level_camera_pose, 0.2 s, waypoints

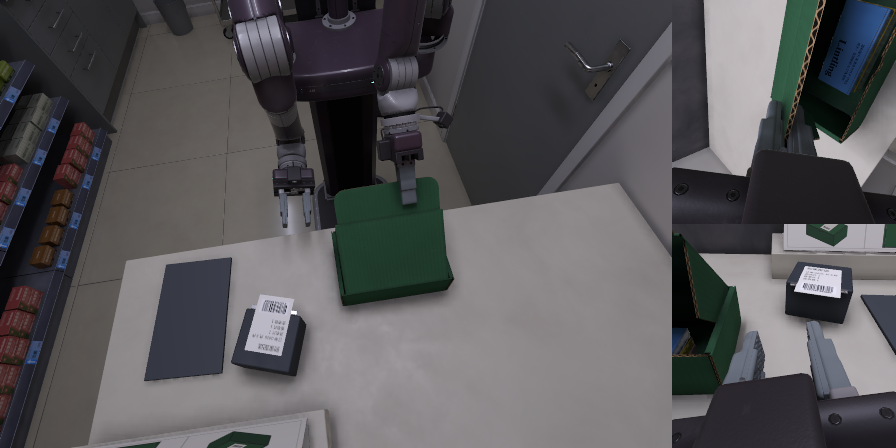R -145 632 375, 9 17 -98, -97 -21 -13, 40. L 93 540 364, 10 73 -67, -10 68 73, 6. Base. Camera 1605, -8 87 50, 100 9 0
R464658344509517402403479487040 L523635341510573433490568573006 B500500500

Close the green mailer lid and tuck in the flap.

R471658349510511401401497489040 L522634343509573433489568573001
